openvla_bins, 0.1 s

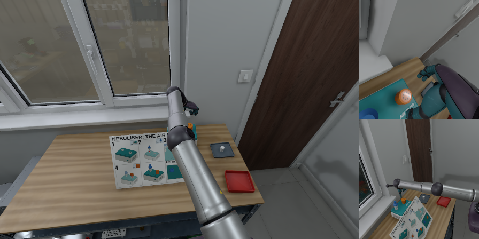R 59 -26 998, 0 76 64, 86 -33 39, 78, tips 15 0 125, 24 93 126, 6 94 125, -10 40 66, -22 39 59. Base. Camera 1693, 0 -77 -64

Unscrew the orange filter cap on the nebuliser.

128 128 128 128 128 128 206 128 128 128 128 128 128 128 128 128 128 128 128 128 128 128 128 128 128
